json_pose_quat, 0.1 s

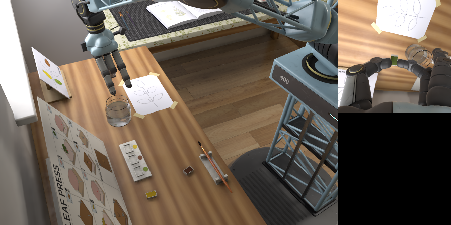R 603 -479 128, -5 9 -99, -3 100 9, 11, tips 0 -19 159, 30 104 172, 0 15 160, -30 104 172. Camera 925 460 910, -37 -60 -71, -85 52 1
{"arm": {"position": [0.603, -0.479, 0.128], "rotation": [0.027, 0.014, -0.999, -0.045], "gripper": 0.011, "thumb": [0.000, -0.019, 0.159], "index": [0.030, 0.104, 0.172], "middle": [0.000, 0.015, 0.160], "ring": [-0.030, 0.104, 0.172]}}

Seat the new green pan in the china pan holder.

{"arm": {"position": [0.615, -0.417, 0.124], "rotation": [0.040, 0.135, -0.989, -0.053], "gripper": 0.000, "thumb": [0.000, -0.016, 0.157], "index": [0.030, 0.103, 0.172], "middle": [0.000, 0.010, 0.158], "ring": [-0.030, 0.103, 0.172]}}
